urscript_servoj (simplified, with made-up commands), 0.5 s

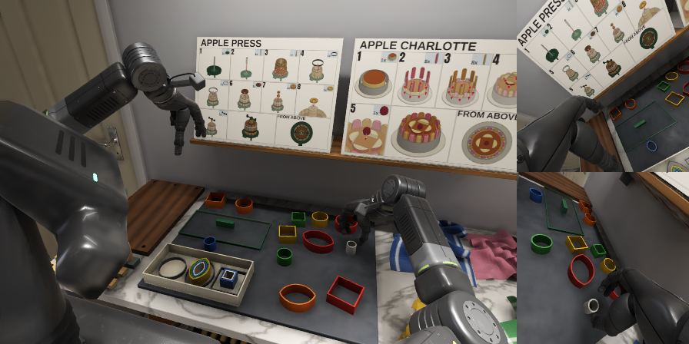R joints 74 39 -53 62 83 -71 -31, 638 -272 933, 0 0 -100, 70 71 0, 40, tips 15 19 124, 23 74 125, 6 74 125, -10 40 66, -21 39 60. L joints 112 32 -71 84 74 -97 49, 554 151 1205, 0 0 -100, -100 0 0, 96, tips 15 12 123, 23 -106 124, 6 -106 125, -10 -40 66, -21 -39 60. Torso joints 269. Base. Camera -76 -231 1505, 83 27 -48, 30 -95 -2
right: servoj([1.2902, 0.6762, -0.9279, 1.0745, 1.4549, -1.2374, -0.5461])
right: rq_move(149)
right: set_thumb([0.015, 0.019, 0.124])
right: set_index([0.023, 0.074, 0.125])
right: set_middle([0.006, 0.074, 0.125])
right: set_ring([-0.010, 0.040, 0.066])
right: set_little([-0.021, 0.039, 0.060])
left: servoj([1.9624, 0.5555, -1.2390, 1.4713, 1.2877, -1.7016, 0.8530])
left: rq_move(0)
left: set_thumb([0.015, 0.012, 0.123])
left: set_index([0.023, -0.106, 0.124])
left: set_middle([0.006, -0.106, 0.125])
left: set_ring([-0.010, -0.040, 0.066])
left: set_little([-0.021, -0.039, 0.060])
set_torso([0.269])
set_base([0.000, 0.000, 0.0000])

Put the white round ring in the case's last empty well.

right: servoj([1.2913, 0.6796, -0.9575, 1.0723, 1.4729, -1.2130, -0.5468])
right: rq_move(160)
right: set_thumb([0.015, 0.022, 0.124])
right: set_index([0.023, 0.071, 0.125])
right: set_middle([0.006, 0.070, 0.125])
left: servoj([1.9614, 0.5556, -1.2393, 1.4710, 1.2875, -1.7009, 0.8529])
left: set_ring([-0.010, -0.041, 0.066])
left: set_little([-0.021, -0.039, 0.059])
set_base([0.000, 0.000, -0.0002])
